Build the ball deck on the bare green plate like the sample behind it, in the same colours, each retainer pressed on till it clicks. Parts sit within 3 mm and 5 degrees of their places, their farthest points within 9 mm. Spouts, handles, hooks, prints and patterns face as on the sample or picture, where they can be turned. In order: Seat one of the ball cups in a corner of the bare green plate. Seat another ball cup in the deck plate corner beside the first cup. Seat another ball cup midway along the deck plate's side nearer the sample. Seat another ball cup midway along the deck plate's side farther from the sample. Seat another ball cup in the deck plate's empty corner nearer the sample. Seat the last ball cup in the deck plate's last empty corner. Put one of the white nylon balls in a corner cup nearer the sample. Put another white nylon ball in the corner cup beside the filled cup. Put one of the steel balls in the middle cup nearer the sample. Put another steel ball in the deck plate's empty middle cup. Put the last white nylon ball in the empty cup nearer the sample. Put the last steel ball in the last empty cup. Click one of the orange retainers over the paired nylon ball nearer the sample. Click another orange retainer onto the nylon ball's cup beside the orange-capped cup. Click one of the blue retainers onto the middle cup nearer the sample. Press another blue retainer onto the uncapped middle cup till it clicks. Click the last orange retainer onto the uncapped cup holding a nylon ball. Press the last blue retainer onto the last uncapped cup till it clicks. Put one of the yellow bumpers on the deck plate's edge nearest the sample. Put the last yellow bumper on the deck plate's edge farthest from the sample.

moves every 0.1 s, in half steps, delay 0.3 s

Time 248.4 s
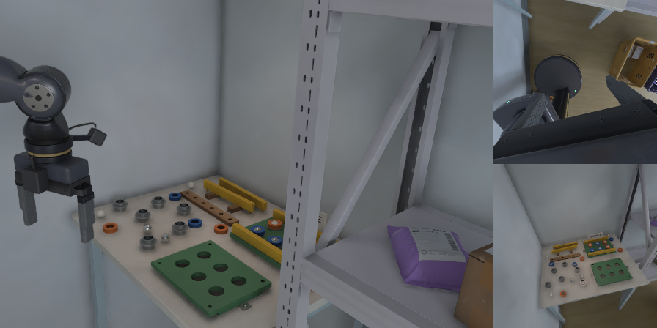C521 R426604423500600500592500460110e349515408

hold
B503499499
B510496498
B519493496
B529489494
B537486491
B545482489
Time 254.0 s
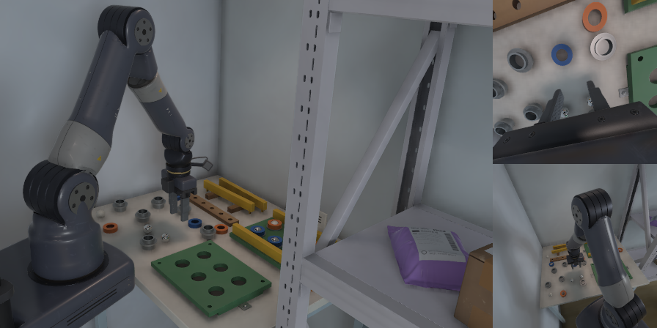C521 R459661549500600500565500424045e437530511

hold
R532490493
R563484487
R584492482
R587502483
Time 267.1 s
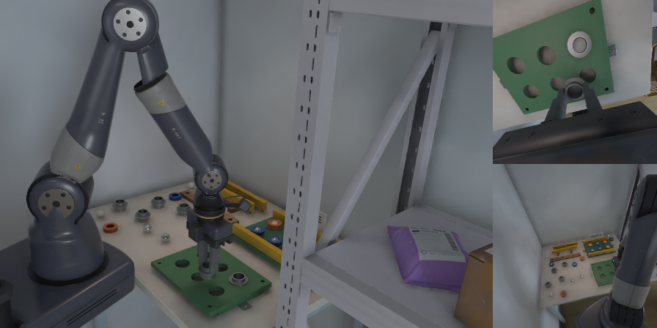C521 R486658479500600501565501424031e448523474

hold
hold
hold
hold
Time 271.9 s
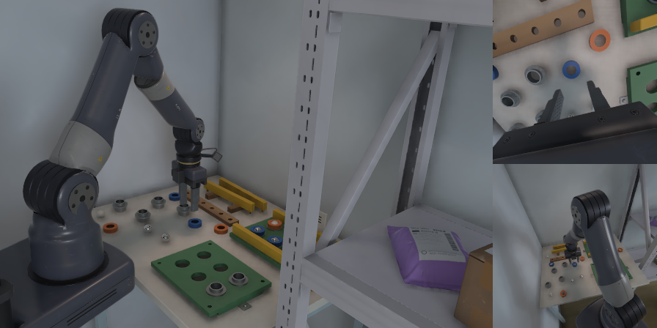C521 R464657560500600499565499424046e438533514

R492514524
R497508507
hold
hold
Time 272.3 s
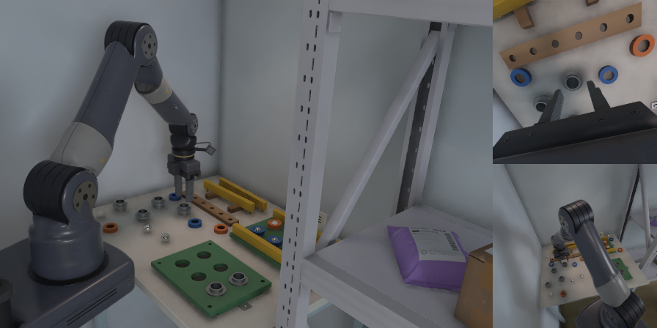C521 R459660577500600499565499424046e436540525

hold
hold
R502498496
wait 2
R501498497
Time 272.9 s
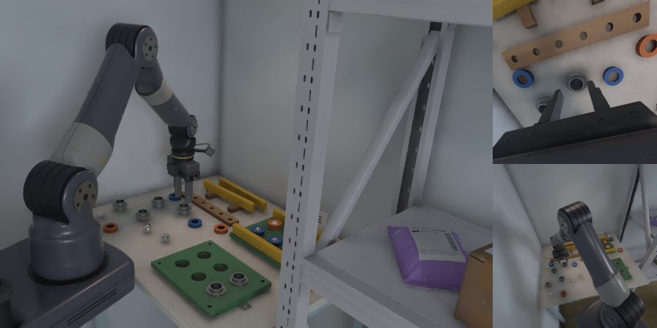C521 R459661579500600500565500424046e436541526

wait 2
R501516494
R501534494
R502534496
R502522499
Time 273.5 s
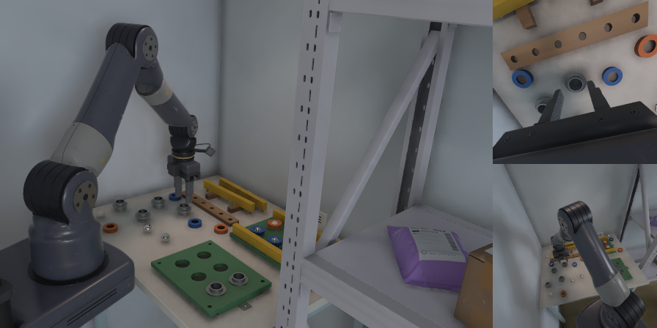C521 R459661578500600500565500424046e437541526

R501510497
hold
R499498498
hold
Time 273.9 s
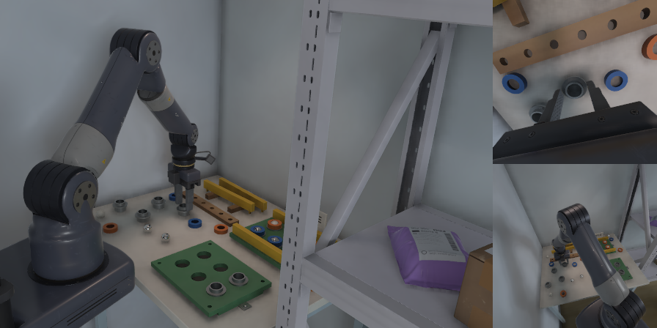C521 R459667578500600499565500424046e438544528

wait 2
R501500497500500500460
R501500497500500500460
R502498499500500500460
R500498500502500499466
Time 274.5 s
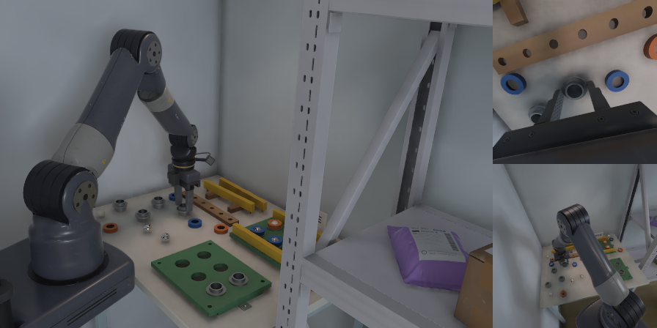C521 R459668578500600500565500424046e438544529

hold
hold
R503482493
R506456484
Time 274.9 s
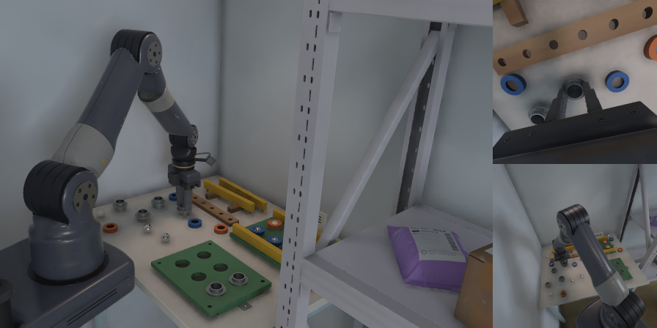C521 R459668578500600500565500424031e438544529

R515440461
R526444432
R535460409
R540480398
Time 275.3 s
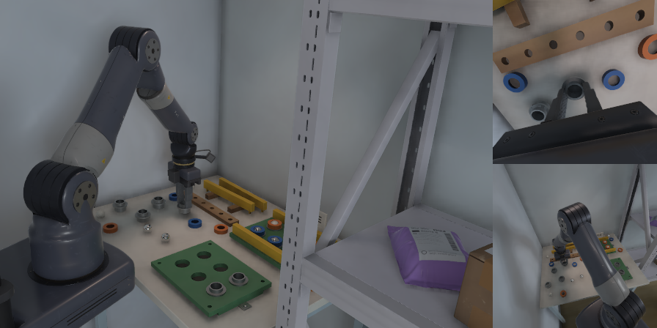C521 R460666577501600500565500424031e437541526

R540494398498500501500
R542498395
R541498396
R541498396
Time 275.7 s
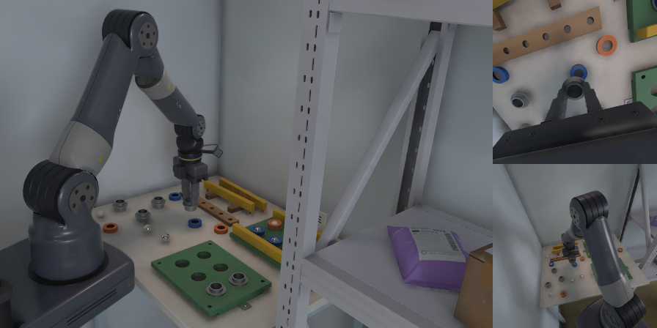C521 R466656561501600501565500424031e439532512

R542498395
R542498397
R541500396
R542502395
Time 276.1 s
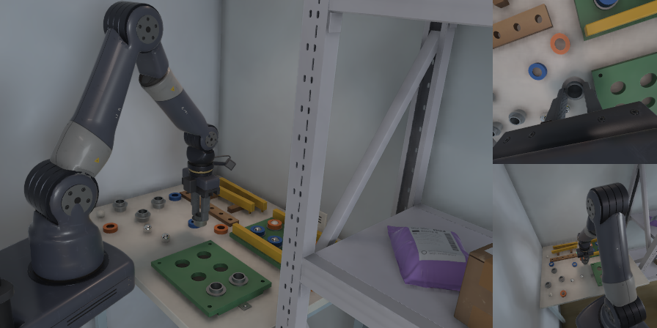C521 R476656536500600500565500424031e443527501

R540508401
R536518411
R529522435
R514520467
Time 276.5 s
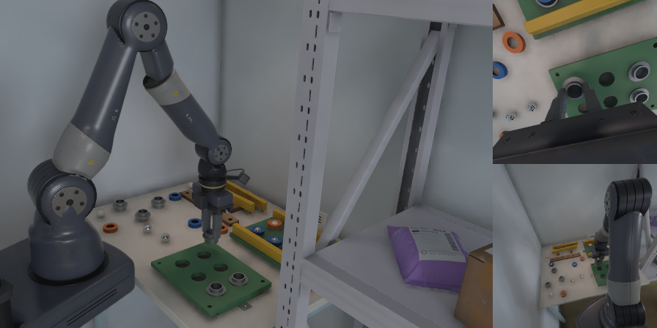C521 R485656513500600501565501424031e448525489

R505514489
hold
R500500500
hold
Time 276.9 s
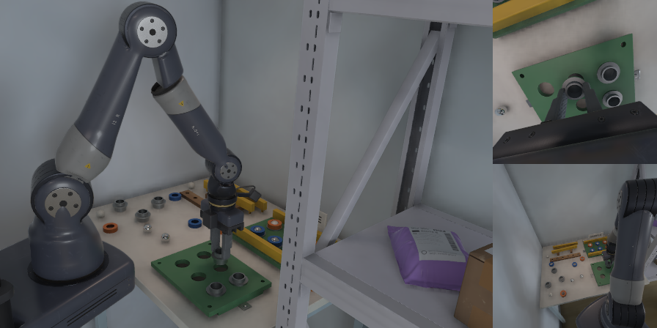C521 R491660499500600500565500424031e454527484

hold
hold
hold
R498500501
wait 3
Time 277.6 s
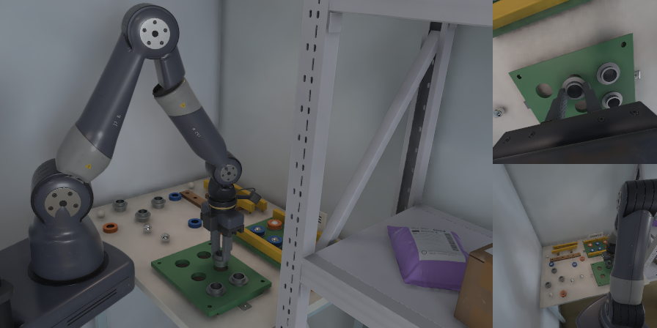C521 R491661499500600500565500424031e454527484

R500506500
R499512498
R499512498
R499510498
R500512500
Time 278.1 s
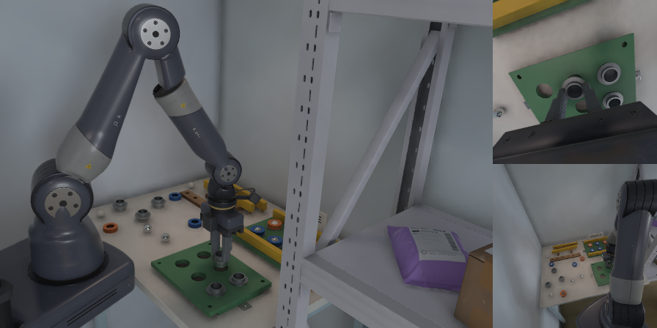C521 R491662499500600500565500424031e455528485

R500516500
R500516500
R499514498
hold
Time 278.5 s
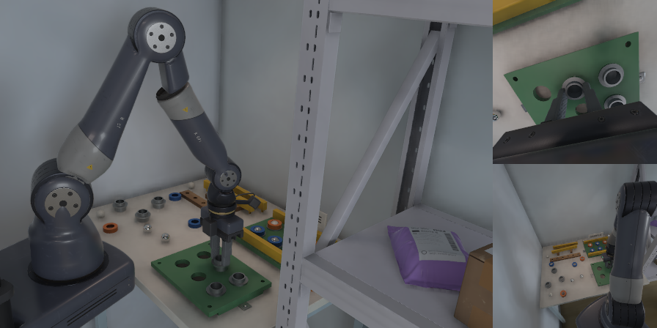C521 R491665499500600500565500424031e458530486

hold
R500500500
hold
R500502500500500500515
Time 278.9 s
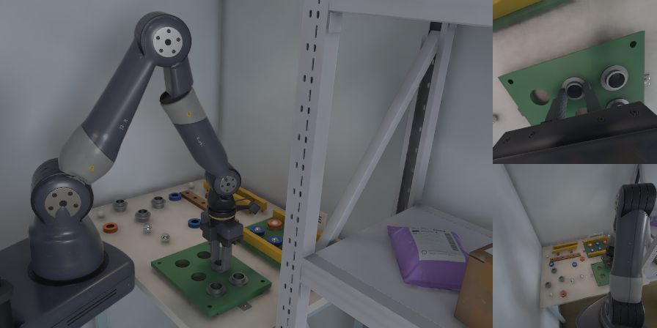C521 R491667499500600500565500424031e460531486

hold
hold
hold
R497494499
R498468501
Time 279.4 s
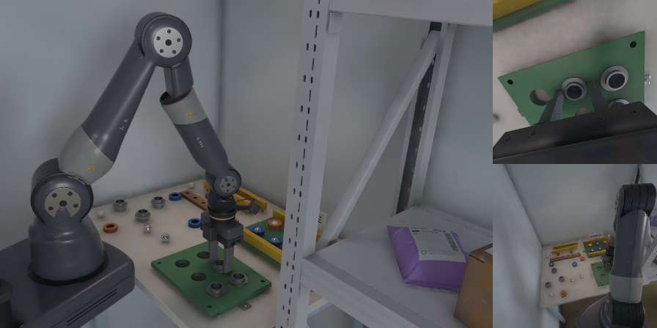C521 R491668499500600500565500424046e460531487

R493446507
R471450532
R445468558
R432484574
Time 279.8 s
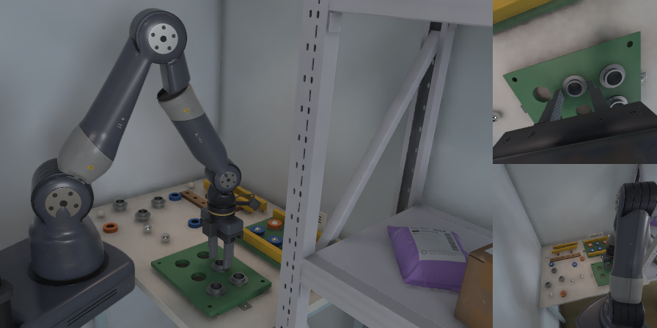C521 R491663499500600500565500424046e458530486

R427494578
R429500577
R429500577
R429500577
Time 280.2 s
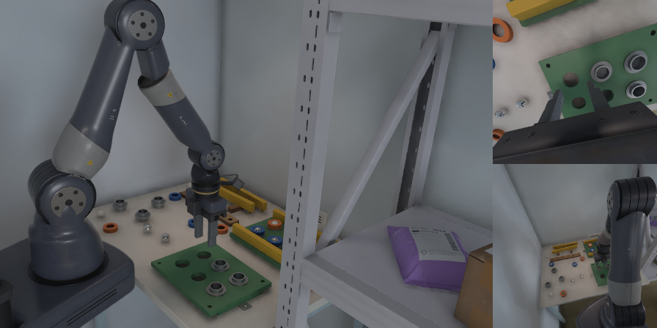C521 R481657510500600500565500424046e446525489

R428500579
R427500578
R429500577
R430500578
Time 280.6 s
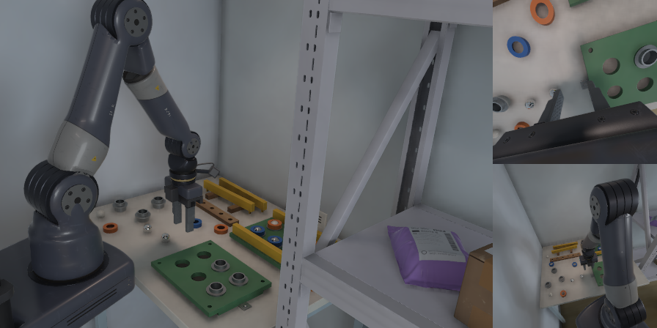C521 R465657527501600499565499424046e438524497

R428502579
R427502578
R430504576
R437510568
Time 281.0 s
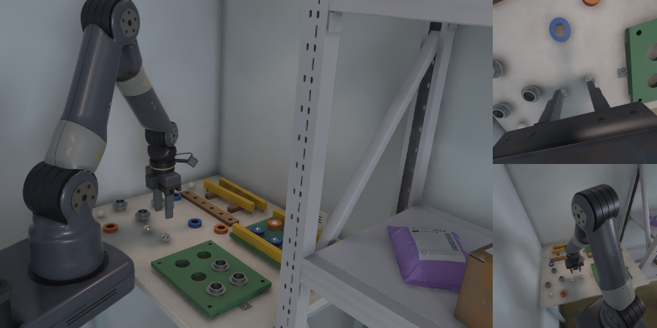C521 R447657546501600499565499424046e430526506

R447516557
R468516536
R487514513
hold
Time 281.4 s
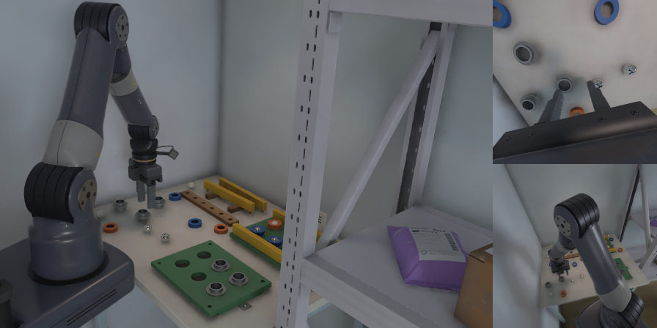C521 R433659562501600499565499424046e423529515

hold
hold
hold
hold
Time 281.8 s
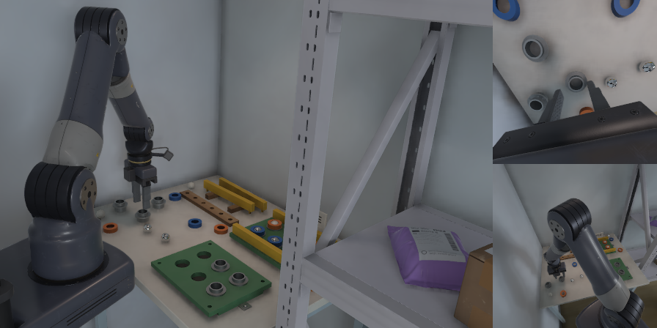C521 R430661565500600499565499424046e421532520

hold
R503498498
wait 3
R501518497
R502536496
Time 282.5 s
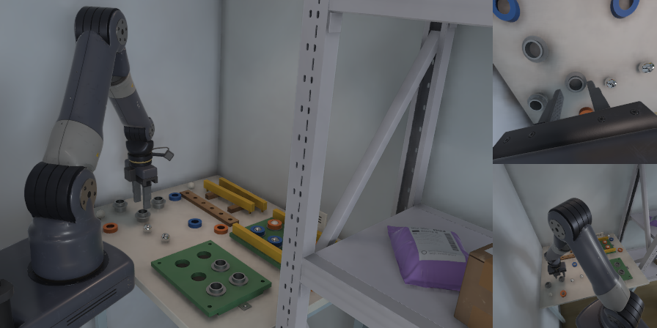C521 R430661565500600500565500424046e421532520

R502534496
R502524496
R501512497
hold
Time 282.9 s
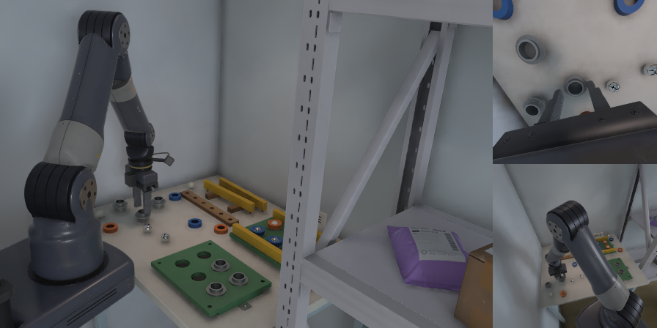C521 R430665565500600499565499424046e422534522

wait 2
R501498497500500500460
R501498497500500500460
R501498497500500500460
R502500499501500502464
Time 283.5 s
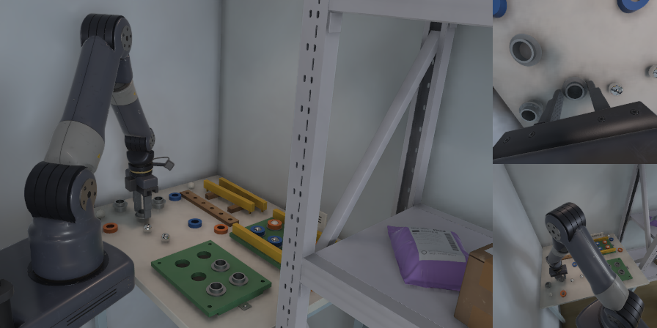C521 R430669565500600500565500424046e423536525

hold
R500500500
R502486496
R507460488
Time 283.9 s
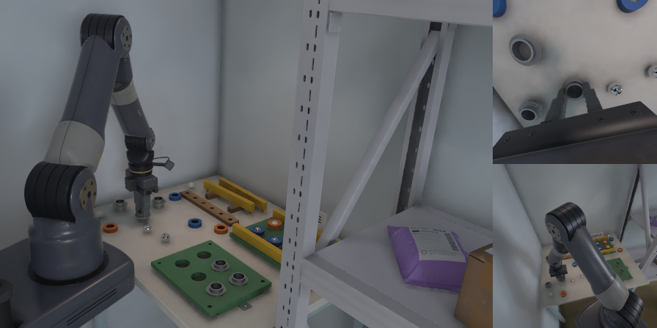C521 R430668565500600500565500424031e423536525

R519444468
R536444442
R549458422
R553478414499500498500
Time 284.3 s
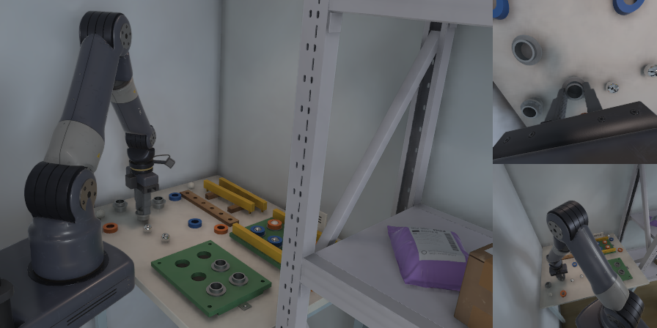C521 R431665564500600500565500424031e423533521

R556492412
R558498411
R557500409
R557500409
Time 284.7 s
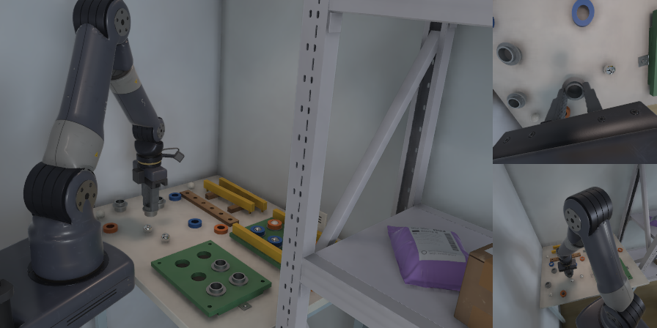C521 R440656549500600500565500424031e426525507

R557500409
R557500409
R558498411
R560498409
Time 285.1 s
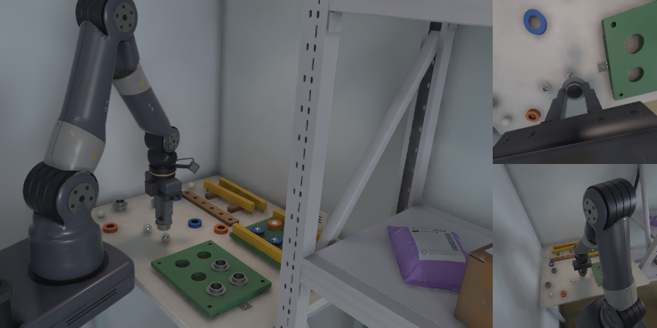C521 R453656529500600500565501424031e431522497

R559502408
R557504409
R554510416
R548518427
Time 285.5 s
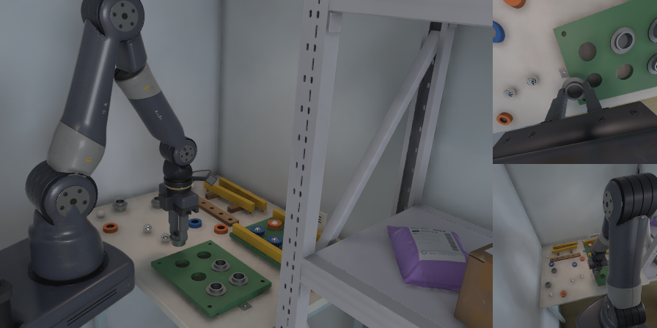C521 R465656510499600501565501424031e437521487

R535522448
R518520473
R506514491
hold
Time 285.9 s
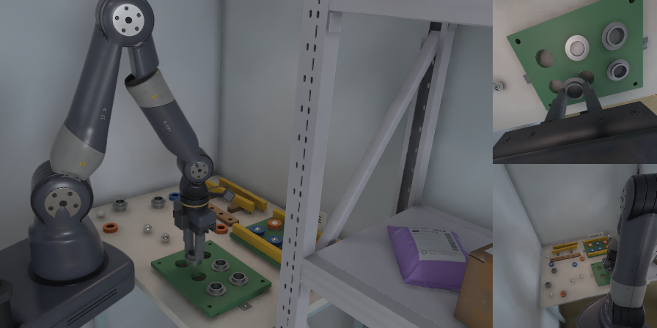C521 R475657494499600501565501424031e445522480

hold
hold
hold
hold
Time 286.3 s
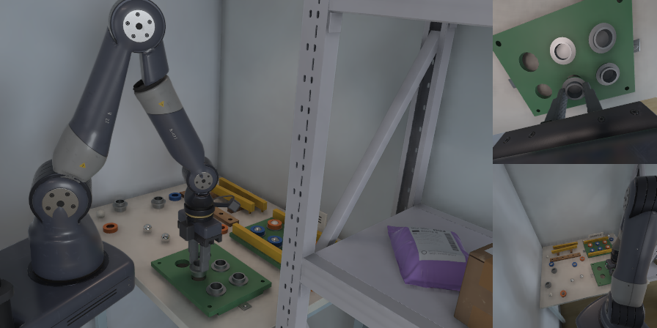C521 R479661488500600500565500424031e449524479

R499500503
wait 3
R499504498
R497510499
R497510499
R499510498
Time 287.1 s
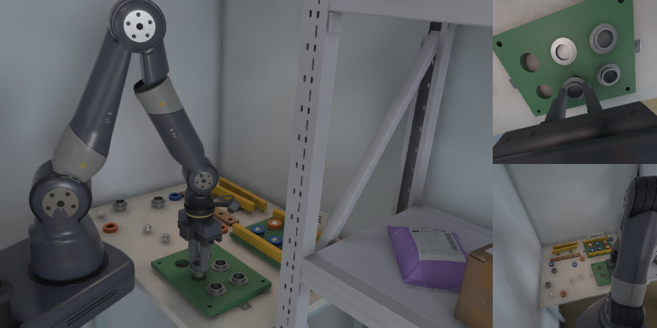C521 R479661489500600500565500424031e450524479

R499512498
R500516500
R500516500
R500514500
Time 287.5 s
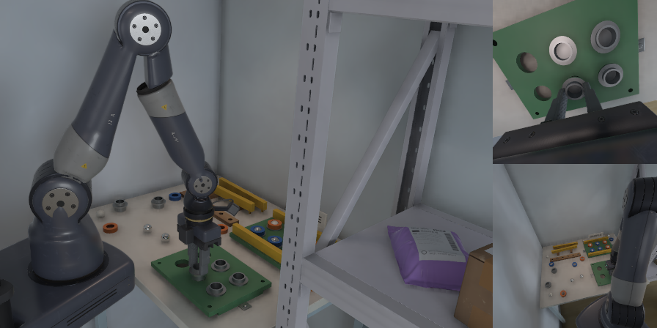C521 R478664488500600500565500424031e452525480

R500508500
hold
hold
R500502500500500500515
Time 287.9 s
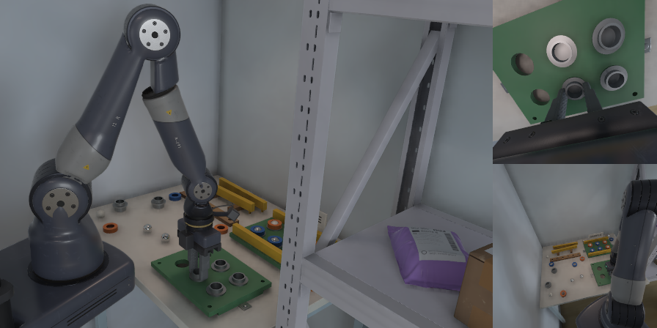C521 R478667489500600500565500424031e456528481

hold
hold
hold
hold
hold
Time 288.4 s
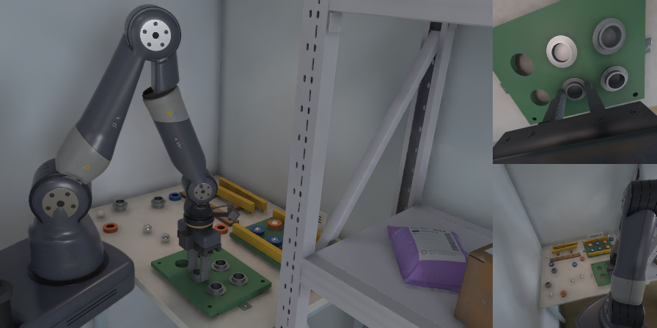C521 R478668489500600500565500424041e456528481

R498482501
R497452502
R488444525
R475458563
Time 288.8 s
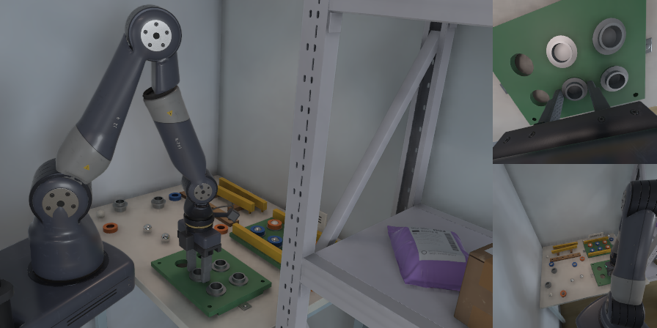C521 R478667489500600500565500424046e456528481

R465478591
R459492600
R458500603
R458502603
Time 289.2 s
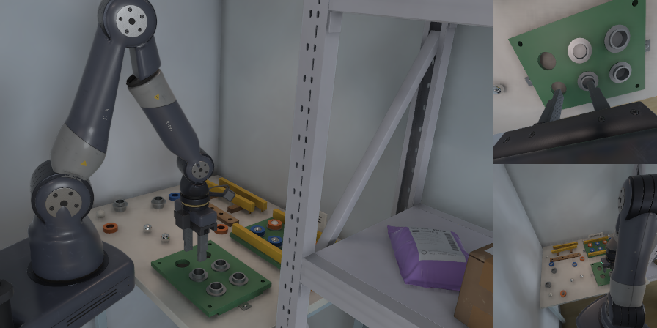C521 R476658495500600500565500424046e444522482

R458500603
R458500603
R456500604
R458502603
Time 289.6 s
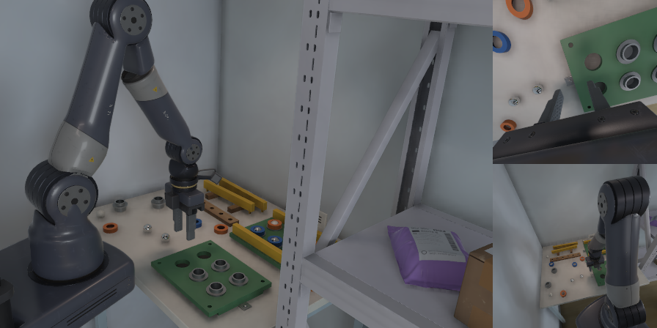C521 R466657520500600499565499424046e439523492

R460502602
R460500602
R458500603
R458500603
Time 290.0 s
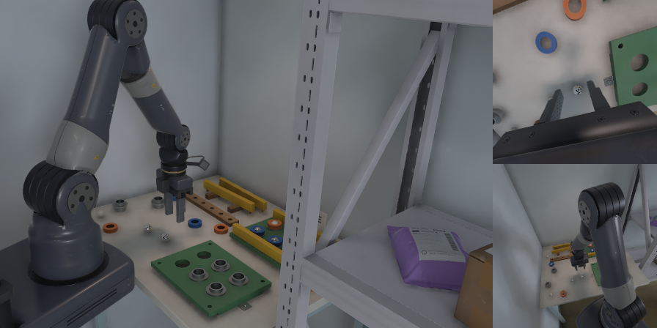C521 R456657542500600499565499424046e435526504

R458500603
R459502600
R461506593
R464510589
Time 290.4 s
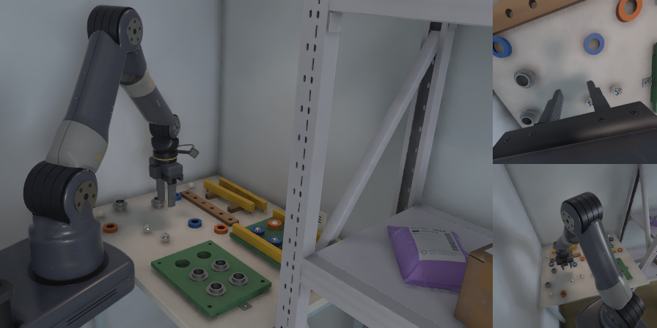C521 R448657562500600499565499424046e430531515

R472514569
R486516536
R495512511
R498504501
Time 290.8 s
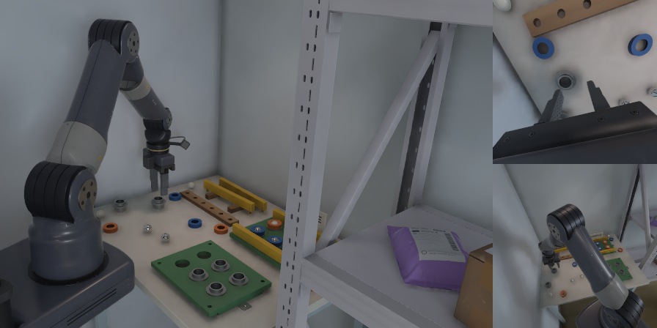C521 R439659586500600499565499424046e426539527

hold
hold
hold
hold
hold
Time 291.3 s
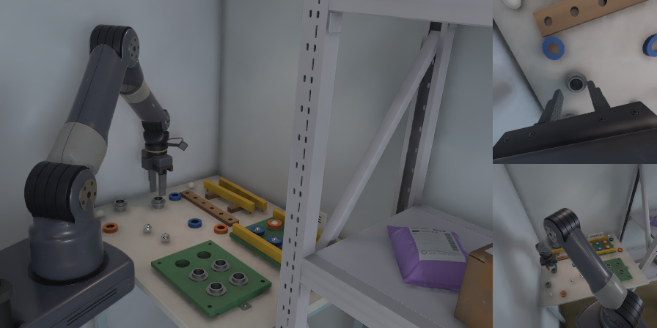C521 R437661589500600500565499424046e425542531

R502498496
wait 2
R501498497
hold
R501502497
R501518497
R502532496
R502532496
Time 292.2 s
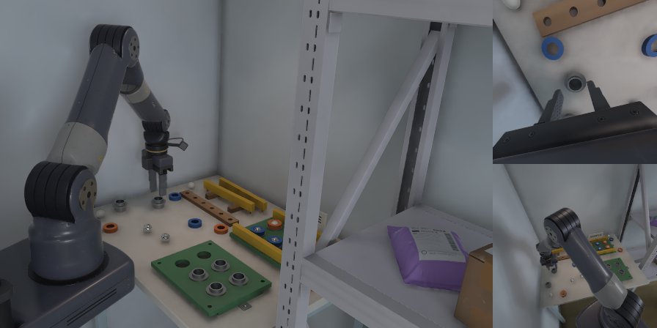C521 R438661589500600500565500424046e425542531

R501524497
hold
R501502497
hold
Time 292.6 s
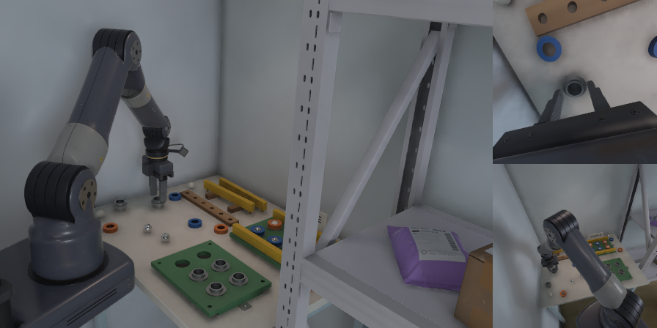C521 R438666588500600499565499424046e426545533

hold
R501498497500500500460
R501498497500500500460
R500498500500500500460
R500498500501500502465
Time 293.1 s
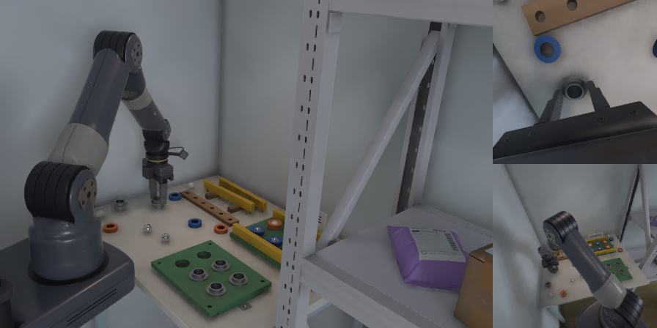C521 R438669588500600500565500424046e426546534

R501498497
hold
R501494497
R504474492
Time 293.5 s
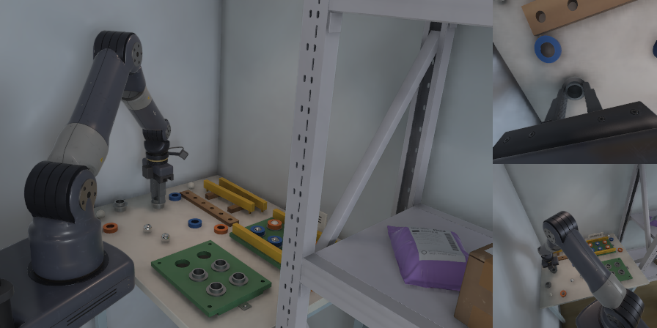C521 R438668588500600499565500424031e426546534

R509450482
R523442456
R536448432
R544468418
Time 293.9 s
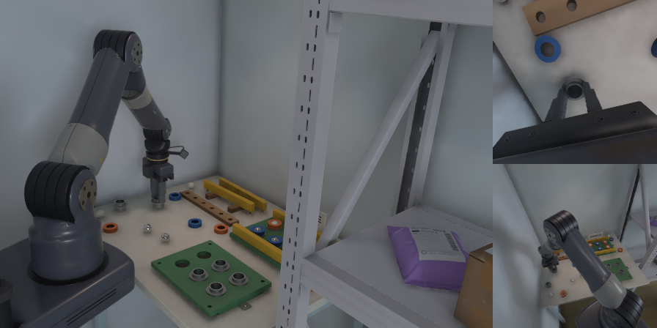C521 R438668588500600500565500424031e426544533

R549484412499500498500
R550494409
R548496410
R550498409
